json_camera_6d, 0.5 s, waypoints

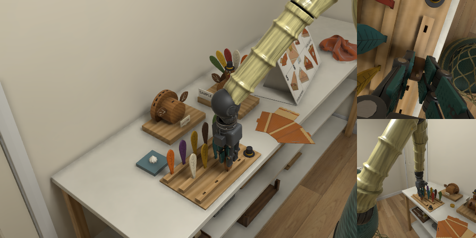R 165 125 1287, 12 74 66, 75 37 -55, 18. Base. Camera 966, -4 -80 -60
{"arm": {"position": [0.165, 0.125, 1.287], "rotation": [0.649, -0.562, 0.513, 0.751, 0.369, -0.547], "gripper": 0.018}, "base": [0.000, 0.000, 0.000]}

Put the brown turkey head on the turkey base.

{"arm": {"position": [0.164, 0.109, 1.275], "rotation": [0.649, -0.562, 0.512, 0.751, 0.369, -0.547], "gripper": 0.000}, "base": [0.000, 0.000, 0.000]}
